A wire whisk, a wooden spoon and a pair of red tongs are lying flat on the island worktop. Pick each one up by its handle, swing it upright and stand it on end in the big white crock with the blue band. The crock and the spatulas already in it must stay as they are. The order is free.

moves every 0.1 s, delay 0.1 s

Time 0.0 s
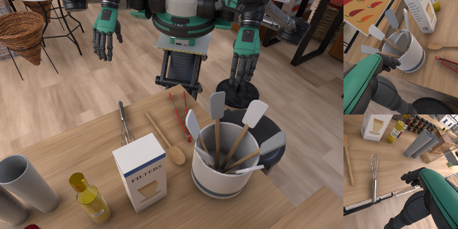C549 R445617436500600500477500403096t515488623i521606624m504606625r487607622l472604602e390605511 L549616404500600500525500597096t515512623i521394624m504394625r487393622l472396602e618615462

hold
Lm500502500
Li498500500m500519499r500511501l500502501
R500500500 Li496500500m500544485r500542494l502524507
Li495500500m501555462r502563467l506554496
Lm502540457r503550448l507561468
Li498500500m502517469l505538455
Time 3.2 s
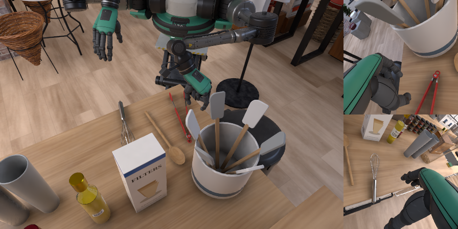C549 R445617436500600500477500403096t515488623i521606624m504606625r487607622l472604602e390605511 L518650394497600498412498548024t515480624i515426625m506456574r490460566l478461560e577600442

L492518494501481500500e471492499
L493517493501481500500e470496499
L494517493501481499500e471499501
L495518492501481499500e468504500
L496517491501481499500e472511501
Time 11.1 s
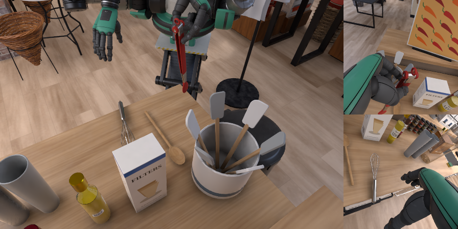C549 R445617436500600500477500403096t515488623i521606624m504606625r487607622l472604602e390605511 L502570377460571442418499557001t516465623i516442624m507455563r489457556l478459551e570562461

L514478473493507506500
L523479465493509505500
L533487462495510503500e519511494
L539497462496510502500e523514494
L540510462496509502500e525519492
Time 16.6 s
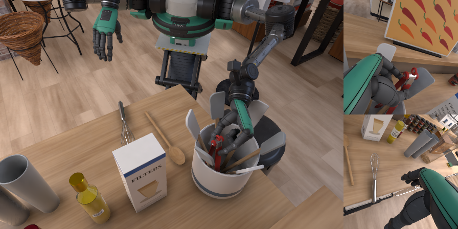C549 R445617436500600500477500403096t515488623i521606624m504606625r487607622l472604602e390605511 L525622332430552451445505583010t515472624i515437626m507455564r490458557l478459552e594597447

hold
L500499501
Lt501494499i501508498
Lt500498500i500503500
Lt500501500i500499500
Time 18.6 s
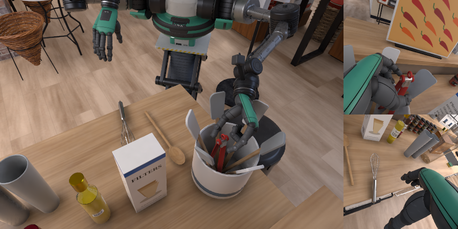C549 R445617436500600500477500403096t515488623i521606624m504606625r487607622l472604602e390605511 L530618336431553450445507583028t515483625i515423625m507456574r490460566l479462559e598597450

L503470527499506491500
L493469529499509488500
L485470531500511486500
L482469531499511485500
L482470530499511486500
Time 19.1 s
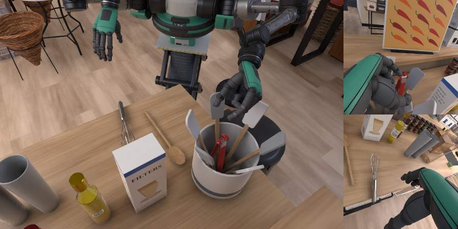C549 R445617436500600500477500403096t515488623i521606624m504606625r487607622l472604602e390605511 L529603352436565459460517590028t515483625i515423625m507456574r490460566l479461560e606589457

L486475526500510488500
L489481520500508491500e498487506
L494490511500504495500e498490504
L498496504500501498500e499497501
hold
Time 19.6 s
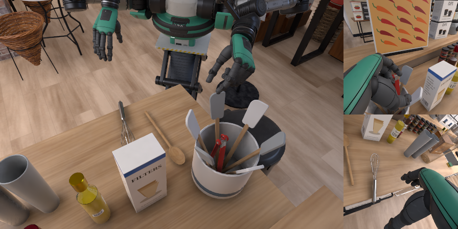C549 R445617437500600500477500403096t515488623i521606624m504606625r487607622l472604602e390605511 L524594362443574466474524594028t515483625i515423625m507456574r490460566l479461560e606583461

hold
hold
hold
R500498501 L500498500
R500493501e501496500 L500492500e501506495
R500486501e502491500 L500485501499500500500e502507493
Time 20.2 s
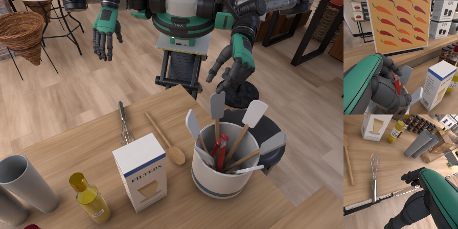C549 R445617437500600500477500403096t515488623i521606624m504606625r487607622l472604602e390605511 L524593362443574466475524594028t515483625i515423625m507456574r490460566l479461560e606583460

R501479501499500500500e503484501 L502479501e501501494
R501476502e503481501 L502476502e498496495
R500473501e503480499 L501474501e496495495
R499479500e503483499 L500479500e496494496
R500483499e502485500 L499482499e497492497
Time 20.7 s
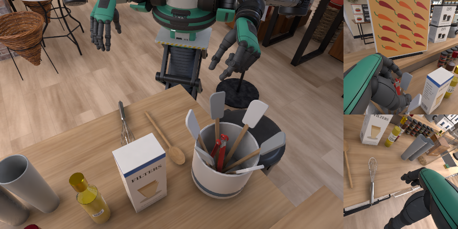C549 R445606437500600499477499403096t515488623i521606624m504606625r487607622l472604602e392597511 L524582363443574465475524594028t515483625i515423625m507456574r490460566l479461560e605583457

R500482499e502482501 L500482499e497489498
R500482500e502482502 L500483500e498489499
R500482501e501482502 L500483501e497489498
R500480501e502480501 L500479500e496488497
R500479500e502479501 L500479500e496487497
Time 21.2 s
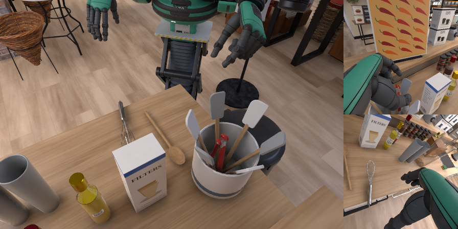C549 R445596437500600499477499403096t515488623i521606624m504606625r487607622l472604602e393588511 L524572363442574465475524594028t515483625i515423625m507456574r490460566l479461560e604578456

R500479499e502478501 L500479499e496486498
R500480499e502480501 L500480499e496488498
R500483500e501483500 L500484500e496490497
R500481500e501481500 L500482500e495490496
R500478500e501478500 L500478499500500499500e494490496
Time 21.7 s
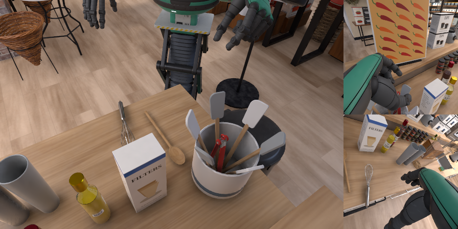C549 R445586437500600499477499403096t515488623i521606624m504606625r487607622l472604602e393578511 L524562362442574465475524594028t515483625i515423625m507456574r490460566l479461560e602572455

R500480500501500500500e501479501 L500481500e494491496
R500487500e500483501 L499487500e495495497
R500494500e500491501 L500493499e495503496
L500498499e496506497
Le498505498
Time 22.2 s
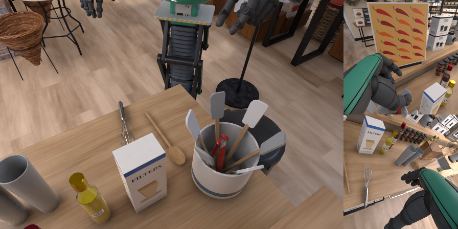C549 R445577437500600500477500403096t515488623i521606624m504606625r487607622l472604602e394568512 L524553362443575465475524594028t515483625i515423625m507456574r490460566l479461560e599569453

hold
hold
hold
L493508506499503497500t500499500
L485519511498506494500t501494499i501505500m500500499r500500499l500500499
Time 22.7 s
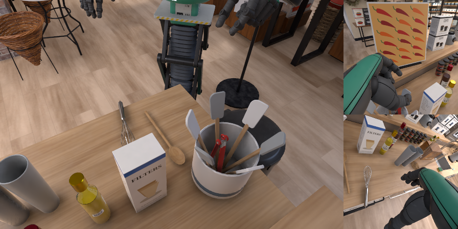C549 R445577437500600500477500403096t515488623i521606624m504606625r487607622l472604602e394568512 L524554362443575466475524594028t515483625i515423625m507456574r490460566l479461560e598570453

L477529516497509490500t500497500i500502500m499500500r501500500l501500500
L472534519496511488500t500497500i500502500r501500500l501500500
L468538521495512486500t500494499i500505499m500500498r500500498l500500499
L468540521495512486500t500501500i500501500m500500501r499500500l499500500
L468539522495513486500
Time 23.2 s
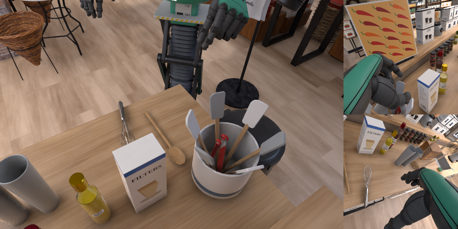C549 R445577437500600500477500403096t515488623i521606624m504606625r487607622l472604602e394568512 L512569370452582469495533594021t515477624i515427625m506456573r491460566l479461559e599575453

R500499500 L468539522496513487500l500500501
L469540522496512487500e492508497
L469540521495512487500l501500500e490505496
L468540522495513486500
L468540522496513486500
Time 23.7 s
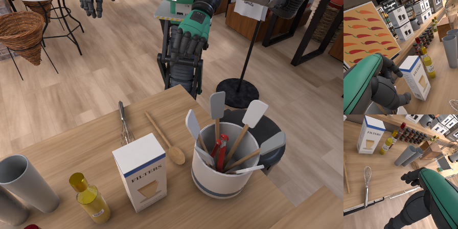C549 R445577436500600500477500403096t515488623i521606624m504606625r487607622l472604602e394568512 L496591382467589470525539589023t515480624i515427625m506456574r490460566l478461560e595580452

L468540522496512487500
L469540522495512487500
L469540522495512486500
L469540522495512486500
L469541522496512487500e474506495
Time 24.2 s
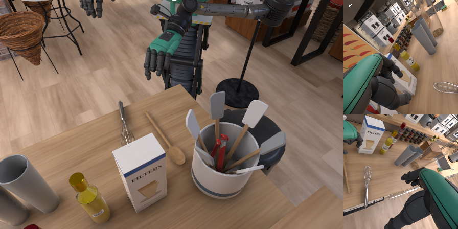C549 R445577436500600500477500403096t515488623i521606624m504606625r487607622l472604602e394568512 L480613394483593467554537576023t515480624i515427625m506456574r490460566l479461559e585586450

L469541522496512487500
L469540522495512487500
L469541523495513487500
L469541523495513487500
L469541522495512487500
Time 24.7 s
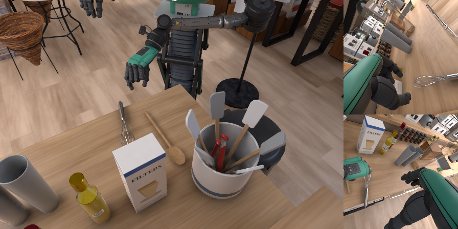C549 R445577436500600500477500403096t515488623i521606624m504606625r487607622l472604602e394568512 L465635405498592461577526559023t515480624i515427625m506456574r490460566l479461559e570591448

L469541522495512487500e462508504
L469541523496512487500e459506506
L469540523496512487500
L471539522496512488500
L476533518496510489500
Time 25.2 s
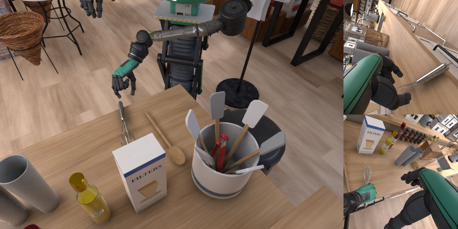C549 R445577436500600500477500403096t515488623i521606624m504606625r487607622l472604602e394568512 L449656417511587452592510538023t515480624i515427625m506456574r490460566l479461559e550596451

L481525514496508492500e475517516
L490514509498505496500e488514511
hold
hold
hold
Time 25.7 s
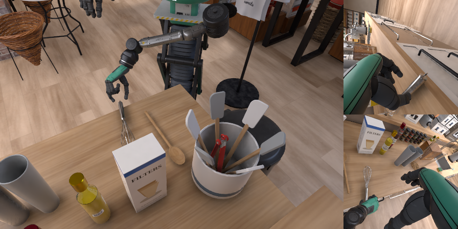C549 R445577437500600500477500403096t515488623i521606624m504606625r487607622l472604602e394568512 L441667423515583446596500527023t515480624i515427625m506456574r490460566l479461559e539602458

L500500500
hold
L499502500
L499506500e499507504
L499510501e499513507
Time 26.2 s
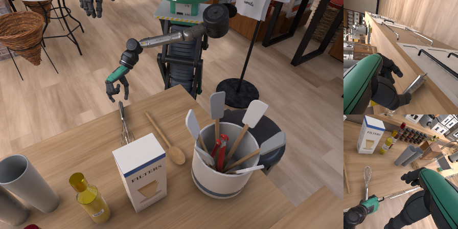C549 R445577437500600500477500403096t515488623i521606624m504606625r487607622l472604602e394568512 L441668423515583447596500527023t515480624i515427625m506456574r490460566l479461559e539602458

L499514501e498517510
L499516501e498518511
L499517501e497516511
L499516501e496512509
L499512501e496509508
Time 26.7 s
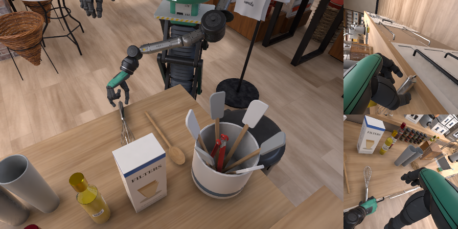C549 R445577436500600500477500403096t515488623i521606624m504606625r487607622l472604602e394568512 L440676423515583447596500527023t515480624i515427625m506456574r490460566l479461559e538610463

L499508501e497506505
Le499503503
L501501500500499500500
hold
hold
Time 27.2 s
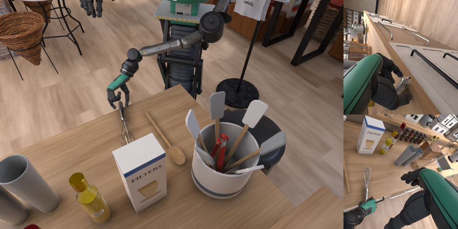C549 R445577437500600500477500403096t515488623i521606624m504606625r487607622l472604602e394568512 L440679423515583447596500528023t514480624i515427625m506456574r490460566l479461559e537613465

Lt501495500i500504500
hold
Lt501495500
Lt501495500i499504500
hold
Lt501495500i500504500
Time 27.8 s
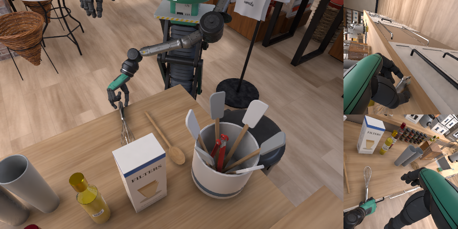C549 R445577437500600500477500403096t515488623i521606624m504606625r487607622l472604602e394568512 L440679423515583447596500528017t514476624i515431625m506456574r490460566l479461559e537613465

Lt501495500i500505500
Lt501495500
Lt501495500i500504500
Lt501495500i500505500
Lt501499500i500501500
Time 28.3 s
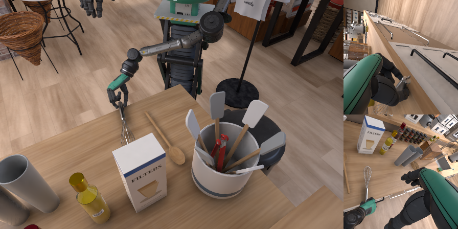C549 R445577437500600500477500403096t515488623i521606624m504606625r487607622l472604602e394568512 L440679423515583447596500528009t514471625i515436625m506456574r490460566l479461559e537613465

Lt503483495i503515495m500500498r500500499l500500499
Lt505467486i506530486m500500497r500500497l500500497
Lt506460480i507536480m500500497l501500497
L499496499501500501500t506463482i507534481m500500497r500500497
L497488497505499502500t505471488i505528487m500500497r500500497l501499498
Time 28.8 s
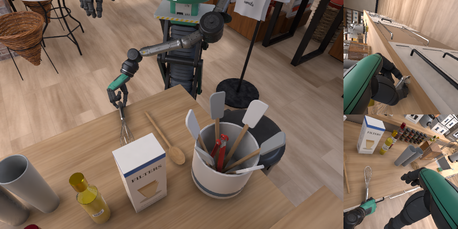C549 R445577436500600500477500403096t515488623i521606624m504606625r487607622l472604602e394568512 L440679423515583447596500528005t513467624i516439625m506456572r490460563l479461557e537613465

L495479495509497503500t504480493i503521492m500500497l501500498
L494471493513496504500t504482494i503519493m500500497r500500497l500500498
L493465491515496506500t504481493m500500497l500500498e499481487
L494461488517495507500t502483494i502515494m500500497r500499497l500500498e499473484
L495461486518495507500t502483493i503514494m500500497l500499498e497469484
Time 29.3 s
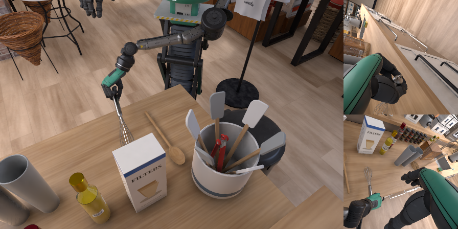C549 R445577437500600500477500403096t515488623i521606624m504606625r487607622l472604602e394568512 L437666421511593466594501533000t516459622i517449622m506456567r490460559l479460554e537607461

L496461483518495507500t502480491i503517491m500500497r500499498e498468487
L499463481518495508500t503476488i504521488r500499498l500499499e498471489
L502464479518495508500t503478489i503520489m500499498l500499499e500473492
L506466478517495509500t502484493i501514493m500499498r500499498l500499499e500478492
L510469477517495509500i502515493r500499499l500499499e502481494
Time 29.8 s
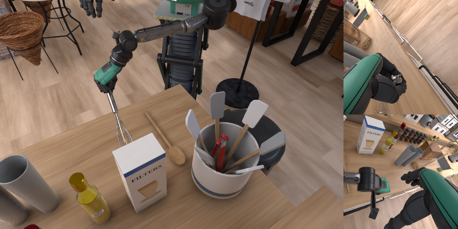C549 R445577436500600500477500403096t515488623i521606624m504606625r487607622l472604602e394568512 L436647412501600498591500542000t515458622i518449622m506455563r490459556l478459551e536592455

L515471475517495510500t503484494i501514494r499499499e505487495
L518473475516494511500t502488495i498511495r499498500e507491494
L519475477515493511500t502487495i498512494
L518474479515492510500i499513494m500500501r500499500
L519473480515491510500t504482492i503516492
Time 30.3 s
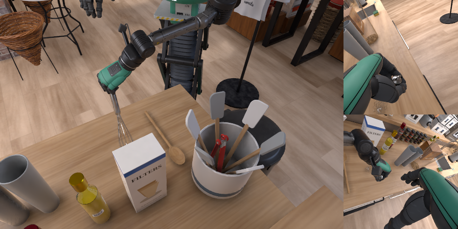C549 R445577436500600500477500403096t515488623i521606624m504606625r487607622l472604602e394568512 L443632401481595526586503552000t514458622i517449623m506455562r489457556l478458551e539585452

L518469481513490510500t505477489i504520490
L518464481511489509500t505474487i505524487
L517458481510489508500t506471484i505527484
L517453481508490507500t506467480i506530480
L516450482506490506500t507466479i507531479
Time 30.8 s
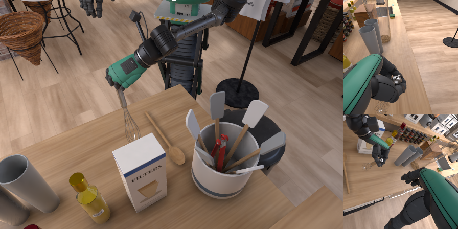C549 R445577436500600500477500403096t515488623i521606624m504606625r487607622l472604602e394568512 L451613391460583540574503567000t514457622i517449623m506455562r490457556l478458551e545582449

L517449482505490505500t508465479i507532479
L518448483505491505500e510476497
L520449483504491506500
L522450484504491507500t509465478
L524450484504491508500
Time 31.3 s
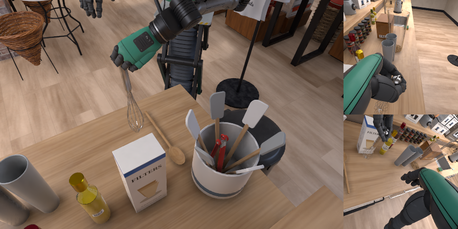C549 R445577436500600500477500403096t515488623i521606624m504606625r487607622l472604602e394569512 L459589382447575539562503578000t514457622i517450623m506454562r490457556l478458551e551571447

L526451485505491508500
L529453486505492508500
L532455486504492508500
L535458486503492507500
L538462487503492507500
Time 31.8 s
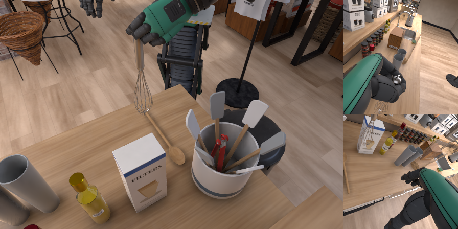C549 R445577436500600500477500403096t515488623i521606624m504606625r487607622l472604602e394569512 L474561373430562535547504588000t514457622i517449623m506454562r490457556l478458551e559563447

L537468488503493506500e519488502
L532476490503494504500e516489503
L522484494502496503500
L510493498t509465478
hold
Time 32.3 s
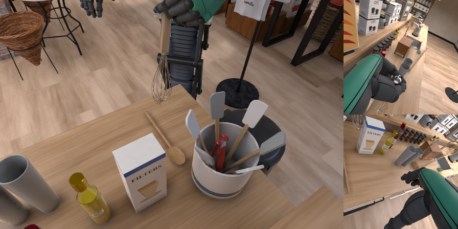C549 R445577436500600500477500403096t515488623i521606624m504606625r487607622l472604602e394568512 L490548367421554530537503593000t514457622i517449623m506454562r490457556l478458551e567558447

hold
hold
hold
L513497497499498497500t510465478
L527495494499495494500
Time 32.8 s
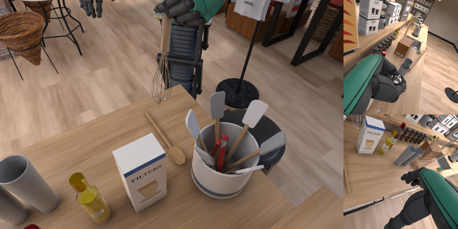C549 R445577436500600500477500403096t515488623i521606624m504606625r487607622l472604602e394568512 L490548367422554530537503593000t514457622i517449623m506454562r490457556l478458551e568558447

L540498491499493492500
L545506489499491491500
L542520488499491491500
L534534489500491493500
L525544490501492496500e531521504
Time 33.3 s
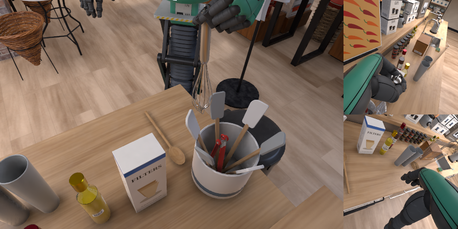C549 R445577437500600500477500403096t515488623i521606624m504606625r487607622l472604602e394568512 L510553361427566518524500597000t515457622i517449623m506454562r490457556l478458551e578557448

L518548492501492498500
L511543494501494498500
L506532496501496499500
L503516499t509468481i506528483
L501506500500499500500t508473486i504523488
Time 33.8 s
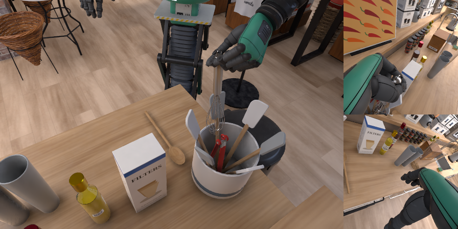C549 R445577436500600500477500403096t515488623i521606624m504606625r487607622l472604602e394568512 L517574357427568511513498599000t515457622i517449623m506454562r490457556l478458551e590568450

Lt508471484i505525485
Lt509468481i507529482
L500500501t509464478i507533478
L500509500500497499500
L500520500499495499500i508532479
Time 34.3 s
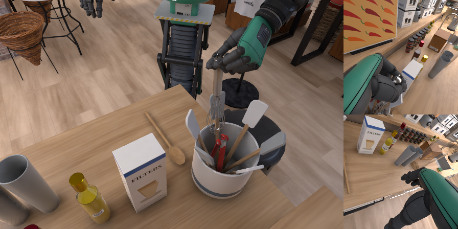C549 R445577436500600500477500403096t515488623i521606624m504606625r487607622l472604602e394568512 L517575357427568510512498599000t515457622i517449623m506455562r490457556l478458551e591569450

L499529500499494499500
L498533500500493500500e512510505
L497534501501495500500
L496531503501497500500
L496526503
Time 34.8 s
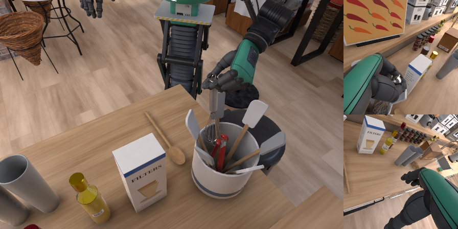C549 R445577436500600500477500403096t515488623i521606624m504606625r487607622l472604602e394569512 L517591357427569503502498600000t515457622i517449623m506454562r490457556l478458551e596574452

L497522503
L499518502
L500515501
L501514501
L500514501
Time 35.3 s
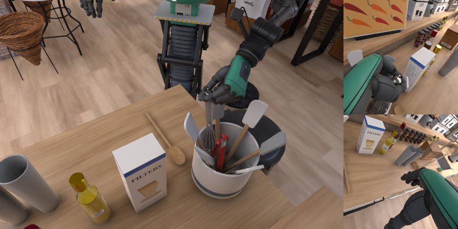C549 R445577436500600500477500403096t515488623i521606624m504606625r487607622l472604602e394569512 L515602357427569502501498600000t515457622i517449623m506454562r490457556l478458551e597579453

L500514500
L500514500
L500514500
L500514501
L501514501
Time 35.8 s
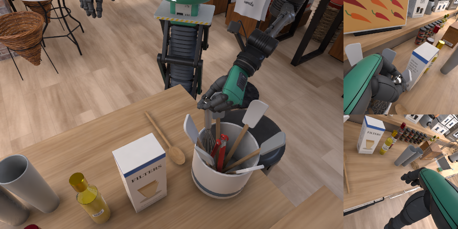C549 R445577436500600500477500403096t515488623i521606624m504606625r487607622l472604602e394569512 L515610357427568502501498600000t515457622i517449623m506454562r490457556l478458551e597582453

L501514500
L501514498e498502500
L500512498
L500510498
L500509498
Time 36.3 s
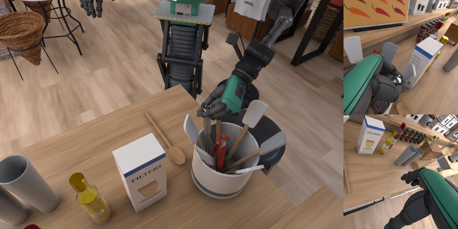C549 R445577436500600500477500403096t515488623i521606624m504606625r487607622l472604602e394568512 L516617357427568502501498600000t515457622i517449623m506454562r490457556l478458551e596584453

Lt509470483i506527484
L500502500t509473486i505524487
Lt509469483i506527484
Lt509466479i507531480
Lt507472484i505526485
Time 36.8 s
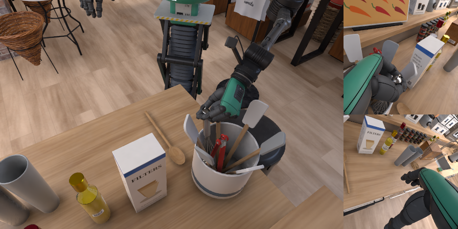C549 R445577437500600500477500403096t515488623i521606624m504606625r487607622l472604602e394568512 L515618356427569502501498600000t516457622i517449624m506454562r490457556l478458551e596585453

Lt502490496i501509496
Lt500501500i500499500
Lt500501500i500499500
Lt500502500i500499500
Lt501502500i500498500
Lt500506500i499494500m500500501r500501501l500501501
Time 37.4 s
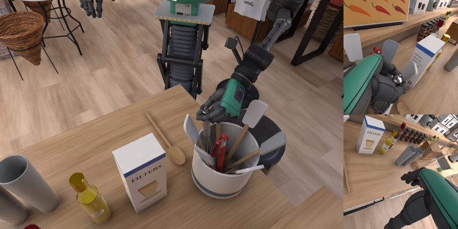C549 R445577436500600500477500403096t515488623i521606624m504606625r487607622l472604602e394568512 L516619356427569502501498600000t515460623i517446624m506455563r490457556l478458551e596585453

Lt500513501i499486501m500502504r500501502
L500499500t499516501i498484501m500503506r500502506l501502505
Lt500512501i499488501m500501504r500501504l501501504
Lt500507501m500500503r500502506l501501506
Lm500499506r500501505
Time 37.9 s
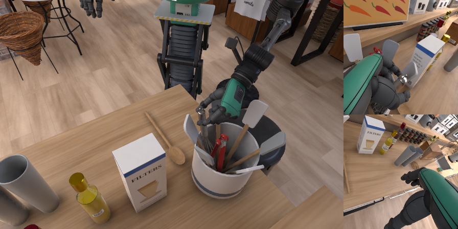C549 R445577436500600500477500403096t515488623i521606624m504606625r487607622l472604602e394568512 L516619356427569502501498600019t515477624i515429625m506457568r490459561l478460555e595586453

L501499500i500499500l501501503
L504495500m500500503r500500502
L509489499m500500501l500500501
L513484499
L516481499m500500501
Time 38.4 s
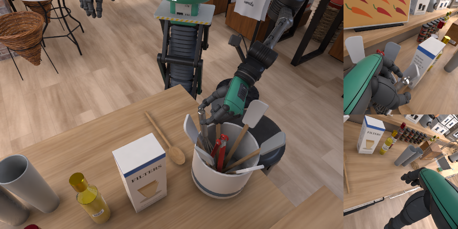C549 R445577436500600500477500403096t515488623i521606624m504606625r487607622l472604602e394568512 L518616356427568502501498600022t515479624i515428625m506457574r490460566l479461559e596585453

L519477499
L520473501500500499500
L516470507500502497500
L508468514500503494500
L497466523500505490500
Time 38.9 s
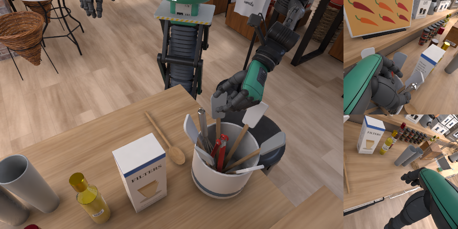C549 R445577436500600500477500403096t515488623i521606624m504606625r487607622l472604602e394568512 L527603357429571503502498600022t515479624i515428625m506457574r490460566l478461559e601580455

L487466530501506487500e506476503
L482467534501507485500
L481467534500508485500
L484473529500507487500
L488480522501505490500
